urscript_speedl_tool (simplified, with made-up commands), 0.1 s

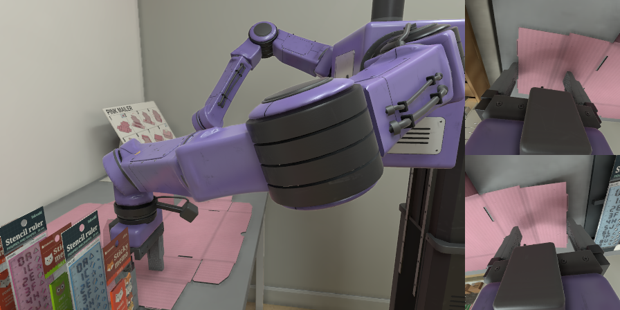R -72 324 931, 1 100 2, 20 -2 98, 94. L -159 343 491, 1 100 2, 19 -2 98, 94. Base. Camera 358, 0 23 97, 100 1 0

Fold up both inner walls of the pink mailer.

right: speedl(in_tool([0.000, -0.088, -0.094, 0.00, 0.00, 0.00]), a=5)
right: rq_move(3)
left: speedl(in_tool([0.000, -0.008, 0.003, 0.00, 0.00, 0.00]), a=5)
left: rq_move(3)
set_base([0.000, 0.000, 0.00])
